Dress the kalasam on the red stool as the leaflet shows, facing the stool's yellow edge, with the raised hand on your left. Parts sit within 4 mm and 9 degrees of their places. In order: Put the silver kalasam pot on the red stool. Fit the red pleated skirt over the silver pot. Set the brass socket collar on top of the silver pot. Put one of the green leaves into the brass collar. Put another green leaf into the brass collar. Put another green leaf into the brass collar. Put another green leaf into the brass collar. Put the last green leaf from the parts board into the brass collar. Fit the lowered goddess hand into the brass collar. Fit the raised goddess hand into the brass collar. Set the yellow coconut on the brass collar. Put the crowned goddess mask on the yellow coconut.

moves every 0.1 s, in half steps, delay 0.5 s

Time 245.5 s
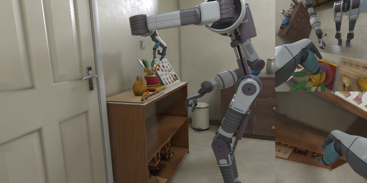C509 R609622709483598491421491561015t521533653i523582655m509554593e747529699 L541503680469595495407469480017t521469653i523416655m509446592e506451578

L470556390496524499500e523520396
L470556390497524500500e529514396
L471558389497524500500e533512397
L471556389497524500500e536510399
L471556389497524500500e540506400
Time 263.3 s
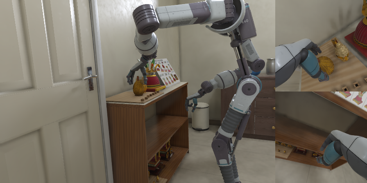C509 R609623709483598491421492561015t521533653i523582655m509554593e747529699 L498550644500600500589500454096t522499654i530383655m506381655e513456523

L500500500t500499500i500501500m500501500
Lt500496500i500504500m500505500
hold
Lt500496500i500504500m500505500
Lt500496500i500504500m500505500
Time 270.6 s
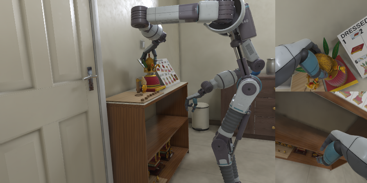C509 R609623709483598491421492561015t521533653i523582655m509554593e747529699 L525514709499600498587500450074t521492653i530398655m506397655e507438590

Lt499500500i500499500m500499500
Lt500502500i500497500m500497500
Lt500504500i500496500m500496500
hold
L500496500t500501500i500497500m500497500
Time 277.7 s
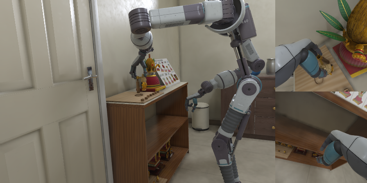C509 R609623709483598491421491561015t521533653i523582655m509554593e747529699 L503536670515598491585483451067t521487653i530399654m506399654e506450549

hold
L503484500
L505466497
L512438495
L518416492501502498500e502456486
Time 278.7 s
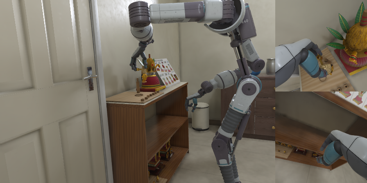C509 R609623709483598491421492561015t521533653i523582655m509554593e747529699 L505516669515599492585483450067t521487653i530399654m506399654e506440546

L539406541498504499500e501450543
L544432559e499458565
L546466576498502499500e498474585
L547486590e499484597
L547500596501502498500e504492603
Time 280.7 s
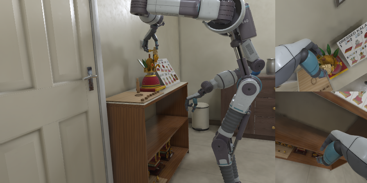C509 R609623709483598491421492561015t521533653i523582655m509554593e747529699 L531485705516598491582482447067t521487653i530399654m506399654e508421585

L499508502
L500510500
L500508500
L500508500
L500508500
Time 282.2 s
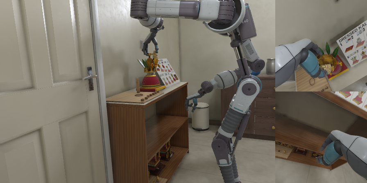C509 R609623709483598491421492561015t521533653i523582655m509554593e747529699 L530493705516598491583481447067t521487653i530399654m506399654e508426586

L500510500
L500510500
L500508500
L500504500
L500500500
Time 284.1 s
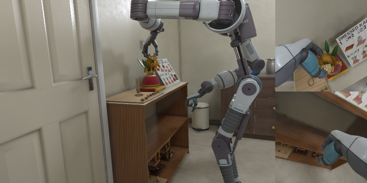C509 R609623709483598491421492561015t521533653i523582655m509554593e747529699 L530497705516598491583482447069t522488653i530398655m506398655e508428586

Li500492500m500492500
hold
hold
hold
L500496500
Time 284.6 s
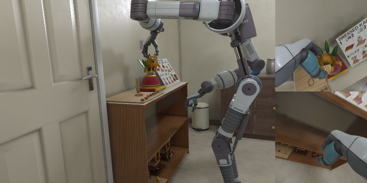C509 R609623709483598491421492561015t521533653i523582655m509554593e747529699 L530497705516598491583481447077t521492653i530394655m506394655e508428586

L500490500
L500476500
L500458500
L500438500t500504500i500496500m500496500
L501420498t500507500i500493500m500493500e507458498
L501418498t500510500i500490500m500490500e508454497
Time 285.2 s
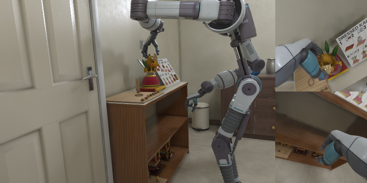C509 R609623709483598491421492561015t521533653i523582655m509554593e747529699 L530496705516598491583481447088t521496653i530388655m506388654e508427586

L500422500t500510500i500491500m500489500e508458497
L500442500t500510499i500491499m500489500e506470500
L500460500i500494499e504480501
L500478500e501490498
Le501494498
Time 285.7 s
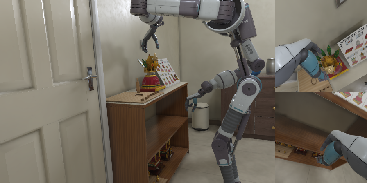C509 R609622709483598491421491561015t521533653i523582655m509554593e747529699 L530479705516598491583482447102t521503653i530380655m506381655e509419585

Lt500501500
hold
hold
hold
hold
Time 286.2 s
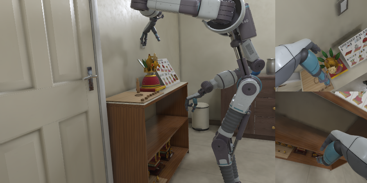C509 R609623709483598491421492561015t521533653i523582655m509554593e747529699 L530470705516598491583482447119t521513652i530370654m505370655e510414585

hold
hold
hold
hold
hold
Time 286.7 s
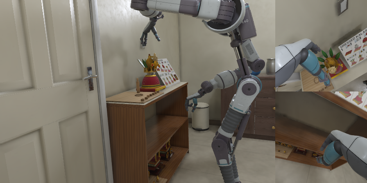C509 R609623709483598491421492561015t521533653i523582655m509554593e747529699 L530470705516598491583482447119t521514652i530371654m505370655e510414585

hold
hold
hold
hold
hold
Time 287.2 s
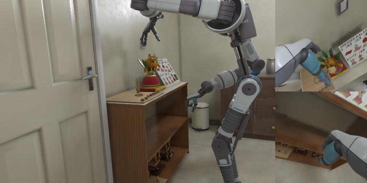C509 R609623709483598491421492561015t521533653i523582655m509554593e747529699 L530470705516598491583482447119t521514652i530371654m505370655e510414585

done
